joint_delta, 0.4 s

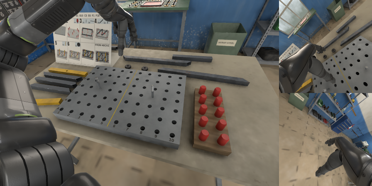R joints 116 44 -99 50 81 -60 12, 708 -448 190, 10 -15 -98, 99 -10 12, 96, tips 15 -12 123, 24 105 124, 6 106 125, -10 40 66, -21 39 60. L joints 140 74 -101 110 82 -91 50, 458 388 232, 0 0 -100, -96 -29 0, 96, tips 15 12 123, 23 -106 124, 6 -106 125, -10 -41 66, -22 -39 60. Torso joints 207. Base. Head 38 39. Camera 125 53 444, 52 48 -70, 61 -79 -8

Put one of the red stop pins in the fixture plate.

R526489484455561422552500t500500500i500500500m499500500r500500500l500500500 L499500500500500501500500t500500500i499500500m500500500r500500500l500500501
